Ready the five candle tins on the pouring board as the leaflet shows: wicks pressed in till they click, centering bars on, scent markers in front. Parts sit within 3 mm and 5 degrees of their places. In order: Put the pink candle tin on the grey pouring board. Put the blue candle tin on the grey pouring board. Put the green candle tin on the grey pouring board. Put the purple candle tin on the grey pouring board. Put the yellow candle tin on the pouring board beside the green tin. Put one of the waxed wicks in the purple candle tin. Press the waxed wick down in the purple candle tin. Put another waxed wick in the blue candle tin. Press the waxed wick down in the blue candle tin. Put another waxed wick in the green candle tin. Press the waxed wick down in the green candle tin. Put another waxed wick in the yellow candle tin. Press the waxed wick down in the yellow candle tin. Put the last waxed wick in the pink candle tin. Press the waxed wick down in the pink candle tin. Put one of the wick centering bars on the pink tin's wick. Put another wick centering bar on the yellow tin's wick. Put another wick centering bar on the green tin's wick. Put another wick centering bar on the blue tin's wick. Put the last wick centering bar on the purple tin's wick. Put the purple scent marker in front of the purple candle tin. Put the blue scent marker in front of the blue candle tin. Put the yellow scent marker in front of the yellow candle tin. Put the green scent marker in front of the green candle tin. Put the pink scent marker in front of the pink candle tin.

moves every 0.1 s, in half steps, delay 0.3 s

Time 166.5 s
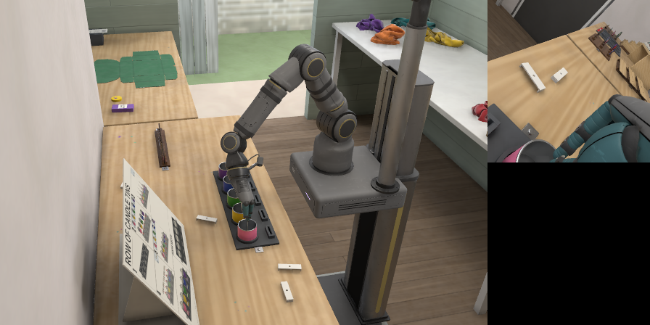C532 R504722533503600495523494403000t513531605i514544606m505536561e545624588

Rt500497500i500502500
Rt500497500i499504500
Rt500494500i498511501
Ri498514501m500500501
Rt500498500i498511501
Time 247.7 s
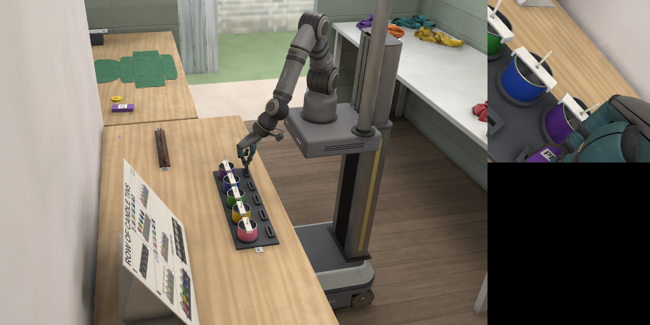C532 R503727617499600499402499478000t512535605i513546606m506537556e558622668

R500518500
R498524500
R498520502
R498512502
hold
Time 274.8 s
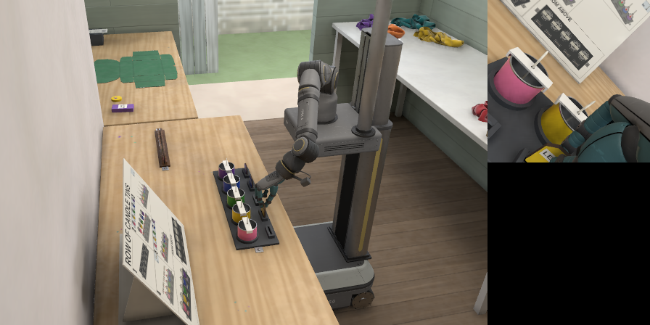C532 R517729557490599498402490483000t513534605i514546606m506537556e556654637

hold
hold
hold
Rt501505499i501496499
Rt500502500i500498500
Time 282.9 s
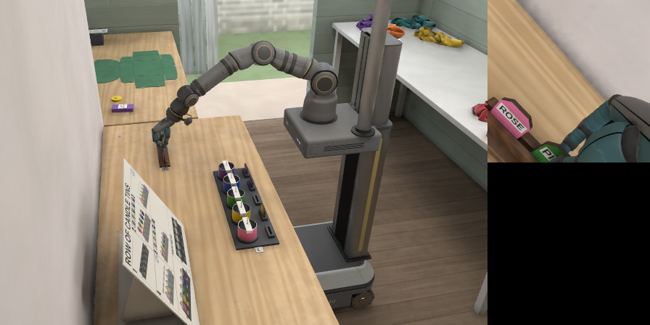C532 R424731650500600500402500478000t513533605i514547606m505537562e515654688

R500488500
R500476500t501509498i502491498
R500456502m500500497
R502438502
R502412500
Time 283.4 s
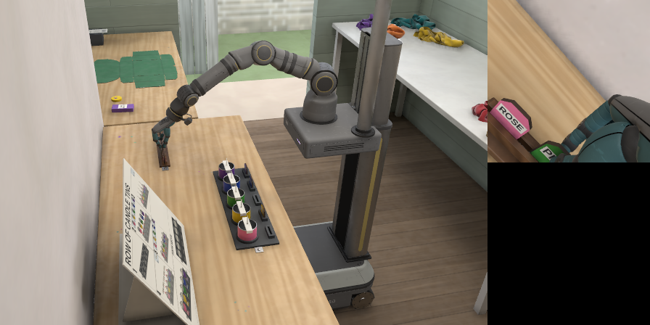C532 R424730650500600500402500478000t513534605i514547606m505537560e515653688

R509390495m500500498e520458516
R531388475e531444507
R559402454e545432497
R586432431e554426480
R606462415500498498500
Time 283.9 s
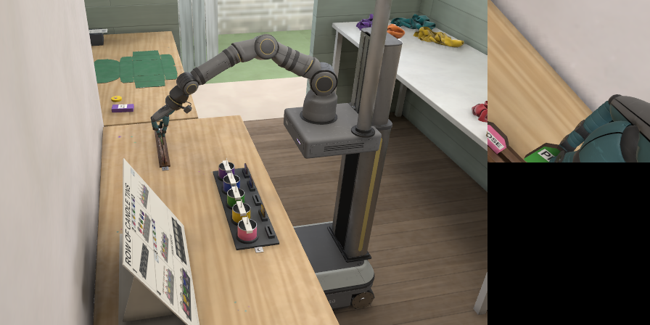C532 R425715650500600500402500478000t513535606i515546606m505537557e519646690

R615484408
R619496404
R621498404
R621500402
R621498404
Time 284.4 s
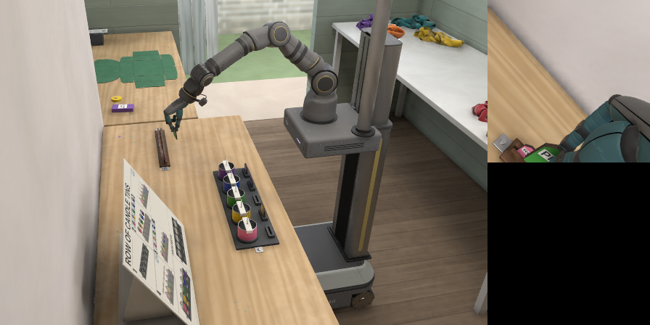C532 R445706632500600500403500477000t513535606i515546606m505537556e529633685

R621500404
R621498404
R621500402
R619498402
R619498402500500500500t502509497i500492497
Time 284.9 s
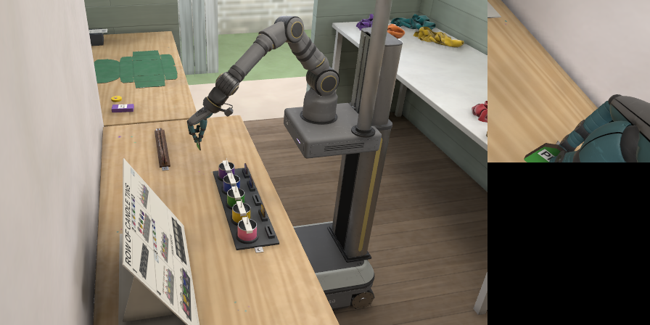C532 R468706614500600500403500477000t513535606i515546606m505537556e540627676

R619498404
R621500404
R621500404
R619502404
R615516406e514526445
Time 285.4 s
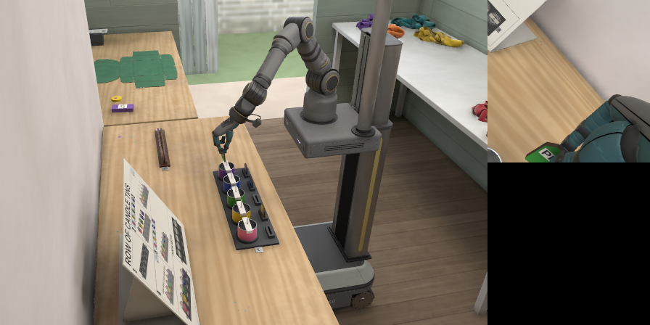C532 R488706597500600500403500477000t513535605i513547606m505537556e547626668

R606536415
R579572436
R550600461
R526606483
R511596495
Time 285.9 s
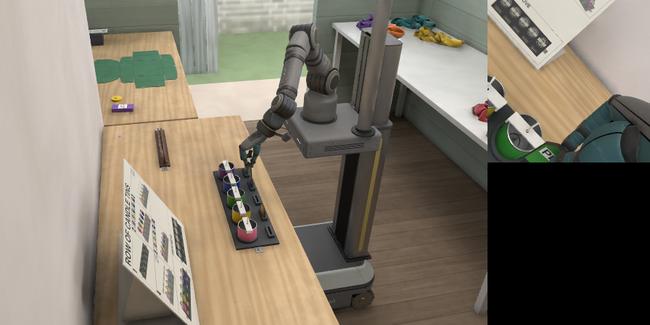C532 R509711580500600500403500477000t513535605i513547606m505537556e550631658

R504564500
hold
hold
hold
hold
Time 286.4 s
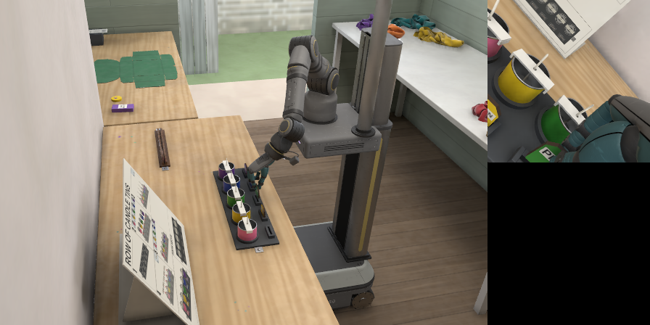C532 R512727577500600500403500477000t513535605i513547606m505537556e549637651

hold
R500500500497506510500
R502502500496510516500
R502508500496510516500
R502512502
R500520502
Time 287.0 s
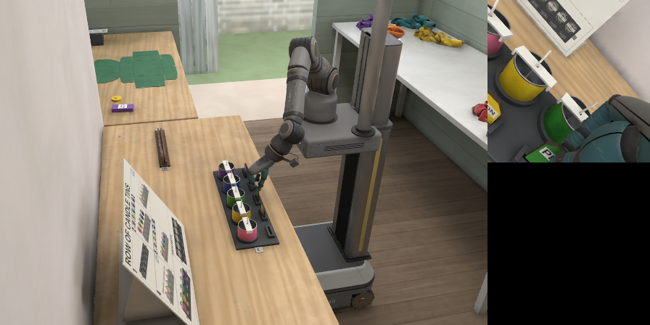C532 R512727577496600499402496480000t513535605i513547606m505537556e550638650

R500524504
R500520502500500502500
hold
hold
hold
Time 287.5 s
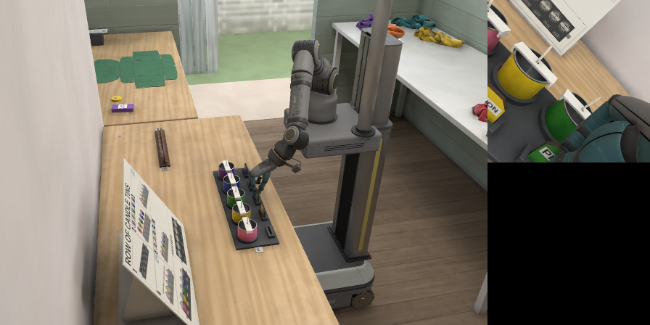C532 R513731577492600499402492482000t513535605i513547606m505537556e551639648

hold
Rt501504499i501496499
Rt500499500i500499500
Ri500501500
Rt500498500i500501500
Rt500498500i500502500
Rt500497500i499503500
Rt500492499i499507499m500500502
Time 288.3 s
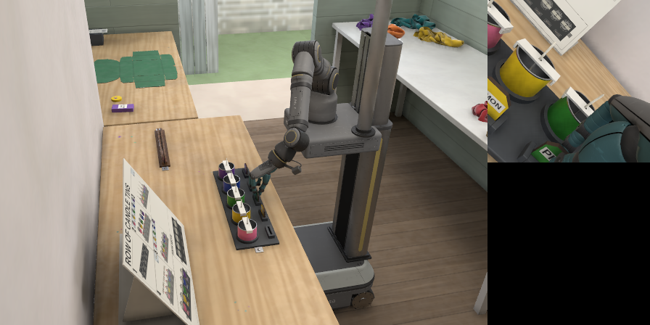C532 R513731577492600499402492482000t513533606i513548606m505537556e552640648

Rt500493499i499505499m500499503
Rt500495499i500503499m500499503
Rm500499503
Ri500499500m500500502
Rm500500502
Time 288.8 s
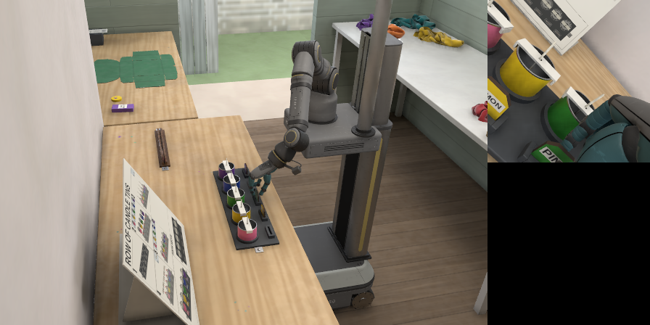C532 R512731577492600499402492482006t512526605i513553605m505536559e552640648

R500490502
R500476502
R498452502m500501501
R498424504
R482406514498500498500m500501501
R458402532494500497500
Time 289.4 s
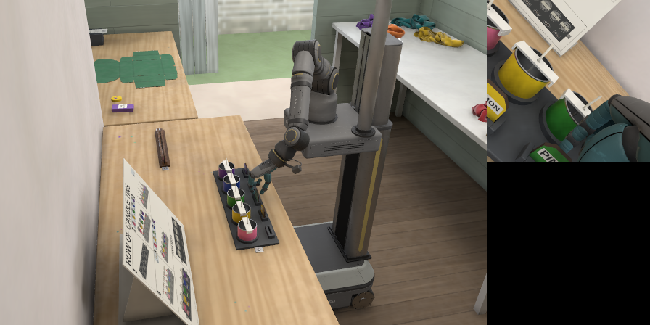C532 R513728577492600499402492482006t513526604i513553605m505536562e552638648

R428420553490498495500
R402448570488498495500
R387474580485498494500
R378488585485498494500
R376496589483498494500
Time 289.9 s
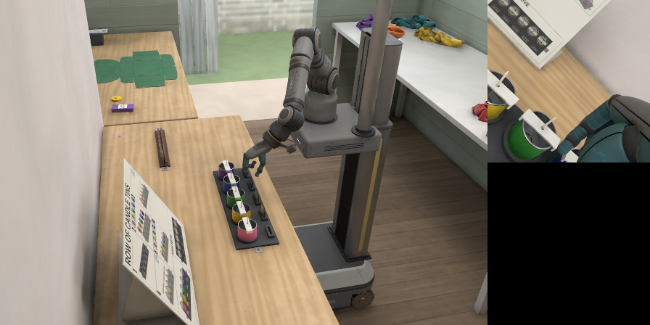C532 R502713584494600494402493482007t513526604i513553605m505537562e551630659

R375498591483498492500
R375500593483498492500
R373498591481498492500e447504559
R373498591481498494500e439512564
R373498591481498494500
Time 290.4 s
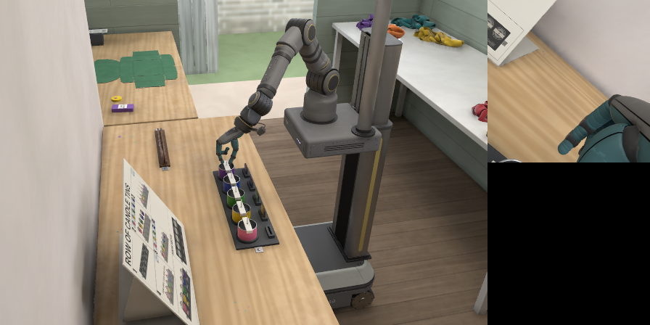C532 R482712598498599484402495481007t513526604i513553605m505537562e546627669

R373500591483498494500
R374500589483496494500
R374500589483496494500
R373498591481496494500
R373498591481498494500
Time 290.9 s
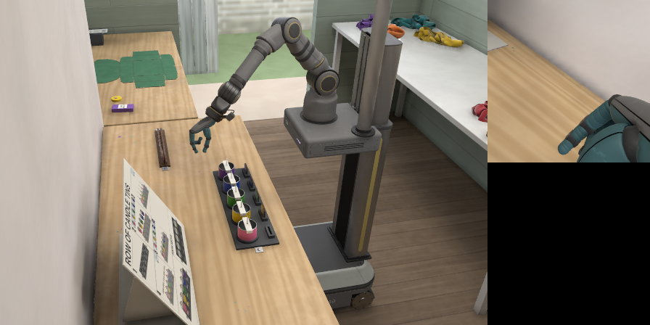C532 R459712615503596473402498480007t513526604i513553605m505537562e533631682

R373500591481498494500
R384518586483498494500
R401548576487498495500
R427572557490500497500
R458580534
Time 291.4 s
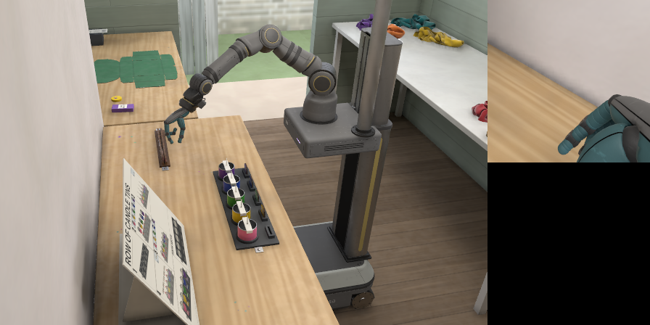C532 R434713632509592462403500478007t513526604i513553605m505537562e518647699

R480568516
R493544505
hold
hold
hold
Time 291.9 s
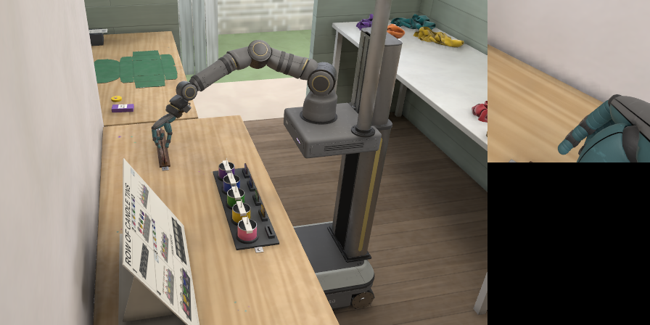C532 R427725638510591459403500478007t513526604i513553605m505537562e513661702

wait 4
R502498500
hold
hold
hold
R500506500t500499500i500501500
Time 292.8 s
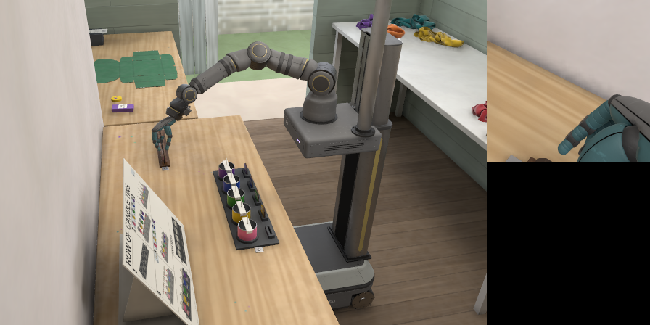C532 R427726637509591459402500478007t513526604i513553605m505537562e512661702

R502514500
R502524500
R502528502i500501500
R500526502
R500520502
R500512500
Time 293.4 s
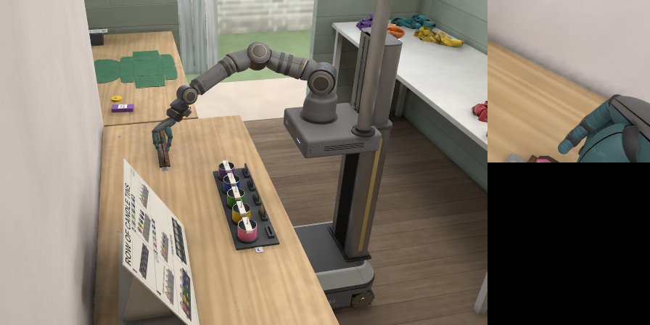C532 R427728637509591459402500478008t512525604i513553605m505537562e512662702

hold
hold
hold
hold
Rt500505500i500495500
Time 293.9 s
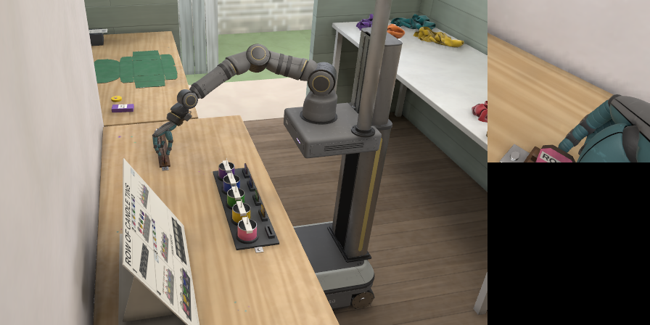C532 R427732637509591459402500478008t512525604i513554605m505537562e512664702

hold
Ri500494500
Rt500504500i501494500
Rt500504500i501494500
Rt500504500i501494499
Rt500504500
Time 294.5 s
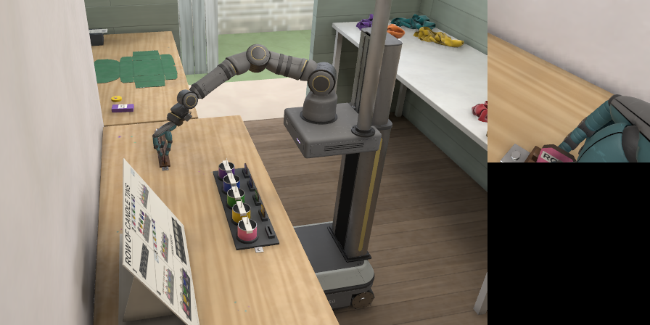C532 R427732637509591459402500478000t513530604i513547606m505537562e512664702

Rt500503499i500495499
Rt501506498i501493498m500500498
Rm500500497
Ri501492498
Rt500506498m500500497
R500494502m500500497
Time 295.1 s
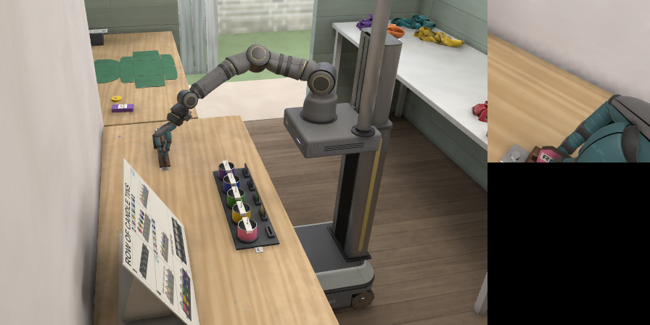C532 R427732637509591459402500478000t513532605i514544606m505537561e512664702

R500482502
R502466502
R502446502
R502424500e509470509
R502398498t501507498i501496499m500500499e515460510
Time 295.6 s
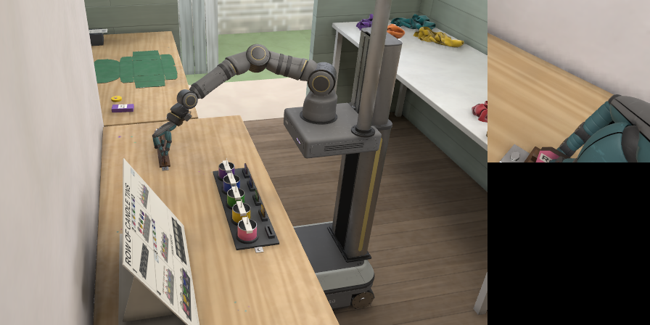C532 R427730637509591459402500478000t512531605i514543605m505537557e512663702

R516388486e520448504
R538392462e529430493
R565418435e534422480
R586448411500498500500e538420466
R598474398
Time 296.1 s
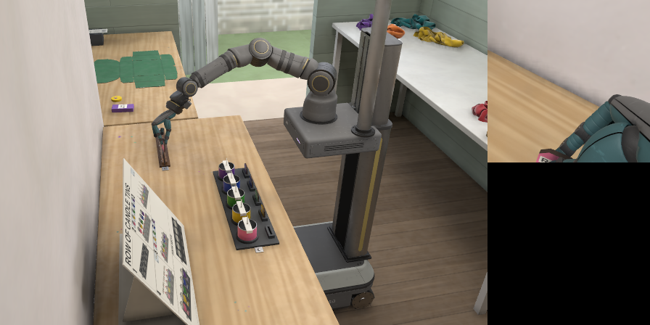C532 R429713636509591459402500478000t512531605i514543606m505537556e515654703

R604490393
R606496391
R608498391
R608498391
R608498391t502507498
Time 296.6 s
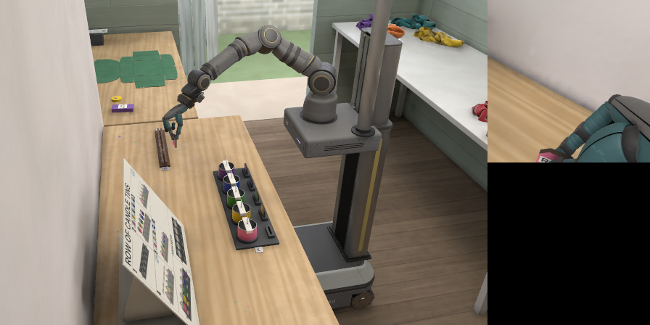C532 R444707619509591459403500477000t512531605i514543606m505537556e522640694

R608498391
R607498389
R607498389e553484423
R607498389
R608496391
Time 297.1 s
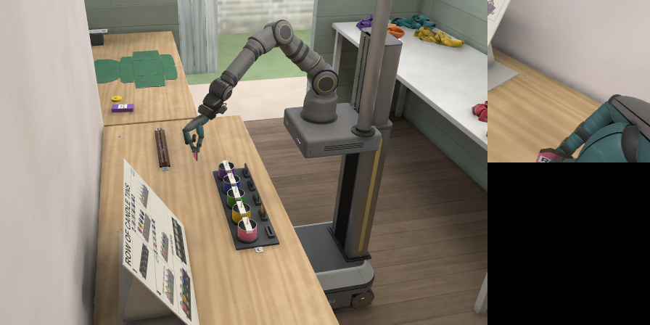C532 R466707596510591459403500477000t513531605i514543606m505537556e532632678

R608496391
R608498391
R606498391
R606498391
R607498389
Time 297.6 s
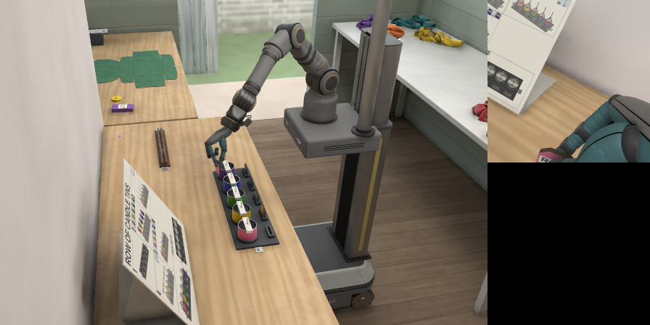C532 R484706577510591459403500477000t513531605i514544606m505537556e541632665

R609498389
R608498391
R606508393
R602524398
R584554415e527576433
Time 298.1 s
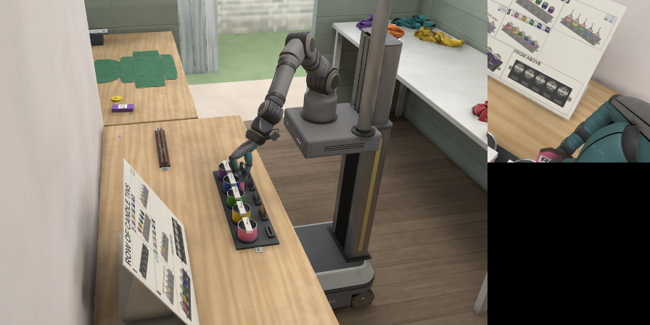C532 R504706556510591459403500477000t513531605i514544606m505537556e548637652

R559586442
R532604467
R513602487
R504580496
R502548500
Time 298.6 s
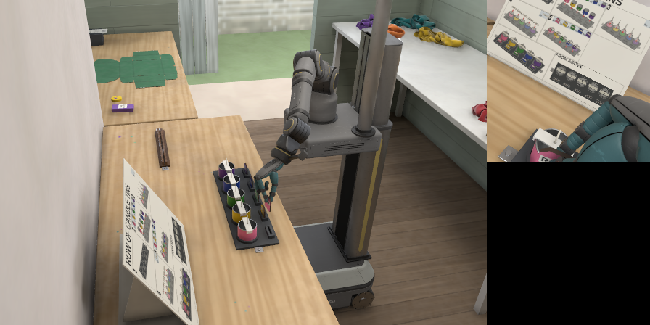C532 R520715539510591459403500477000t513531605i514544606m505537556e553650640

hold
hold
hold
hold
hold
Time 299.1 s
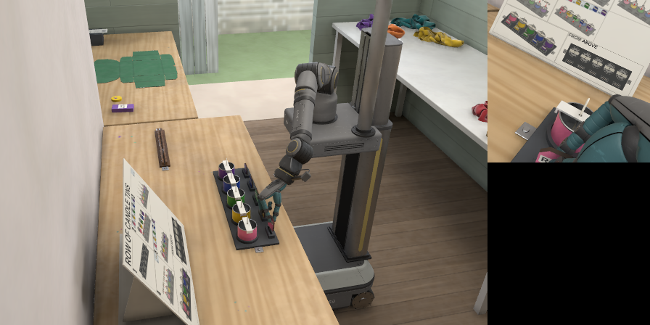C532 R522727538510591459403500477000t513531605i514544606m505537556e554655637

hold
hold
R498498504
hold
hold
R498498502
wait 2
R496498500500508498500
R496500500500516498500
R496500500500524496500
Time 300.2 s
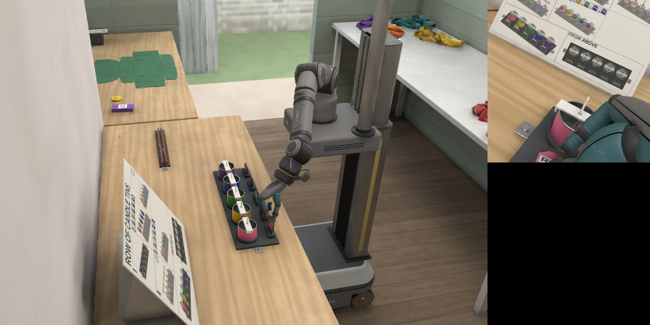C532 R521727538510591459403500477000t513531605i514544606m505537556e554655637

R498502502500526498500
R500508502500520498500
R500512502
R500520502
R500524502
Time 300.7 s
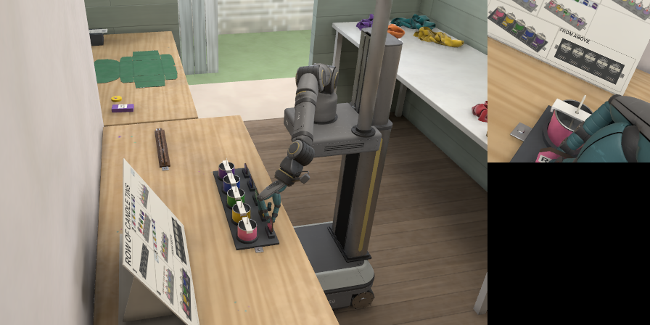C532 R521728537506591458401502489000t513531605i514544606m505537556e556658635

R498520502
hold
R498504502
hold
hold
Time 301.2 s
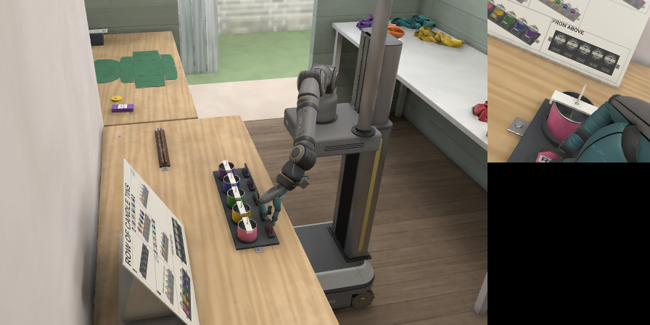C532 R521731537505591458400502492000t513531605i514544606m505537556e556660634

Rt502506499i500496499
Rt501502500i500499500
Rt500499500i500501500
Ri500501500
Rt500498499i500502500
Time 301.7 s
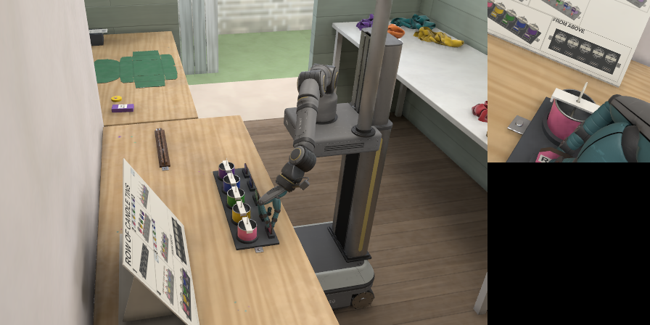C532 R521731537505591458400502492000t513531605i514544606m505537556e556661634

Rt500498499i500504500
Rt500495499i499512501m500500501
Rt500489500i498516499m500500503
Rt500485500i498522499m500500505
Rt500489500i499516498
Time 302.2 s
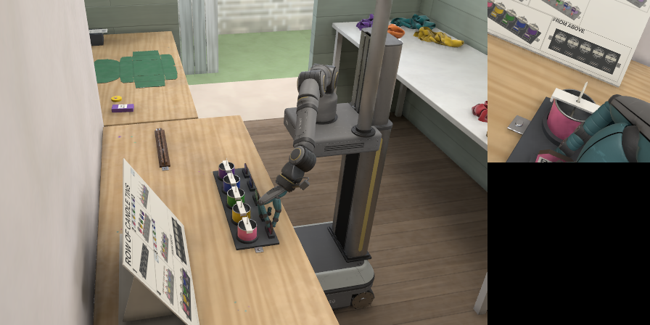C532 R521731537505591458400502492003t513526604i514547606m505537556e556661634

Rt500495500i500508499m500500502
Rm500500502
Ri500499500
hold
R500496502
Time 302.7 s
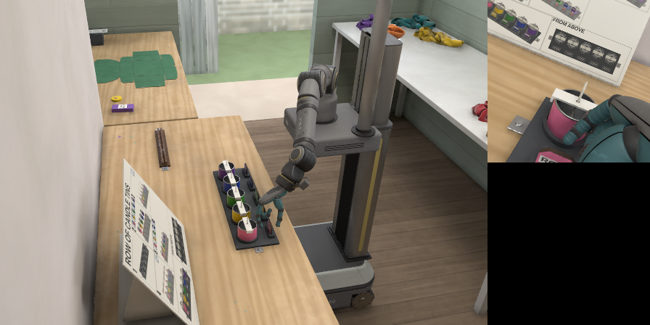C532 R521731537505591458400502492023t512515604i513564605m505537562e556661634

R500486502
R500470502
R500446502
R500424504
R503402512
R507390527
R518398554
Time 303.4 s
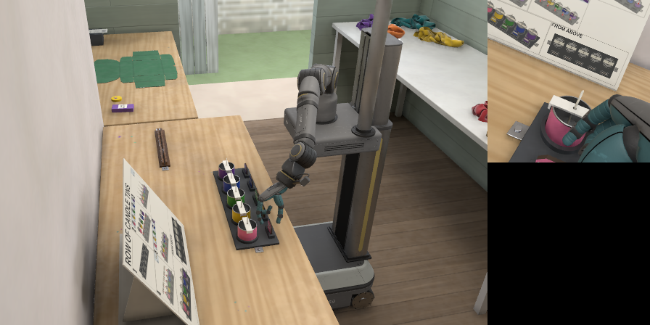C532 R521725537505591458400502492023t512515604i513564605m505537562e556657635

R527414583e508388571
R531434602
R533446608
R530458596
R524468579
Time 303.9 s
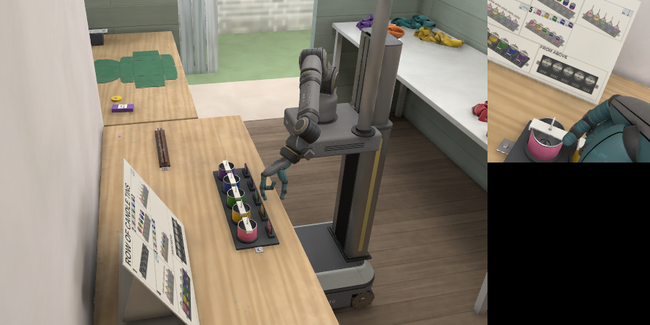C532 R524708547505590458400501492023t512515604i513564605m505537562e557640645

R516480552
hold
hold
hold
hold
